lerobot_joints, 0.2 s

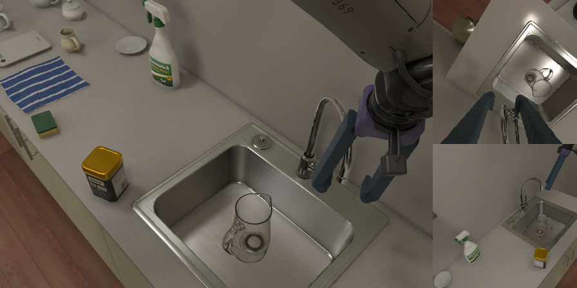R joints 13 34 94 26 44 -77, 831 -57 247, 23 25 -94, -73 68 0, 60. Torso joints 234. Camera 396 -372 864, 30 62 -73, 90 -44 0
{"j1.pos": 12.8, "j2.pos": 34.3, "j3.pos": 94.4, "j4.pos": 25.5, "j5.pos": 43.8, "j6.pos": -77.3, "grip.pos": 32, "t1.pos": 234.4}

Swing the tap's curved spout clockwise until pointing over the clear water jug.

{"j1.pos": 11.7, "j2.pos": 35.2, "j3.pos": 93.1, "j4.pos": 25.2, "j5.pos": 43.8, "j6.pos": -75.9, "grip.pos": 25, "t1.pos": 234.4}
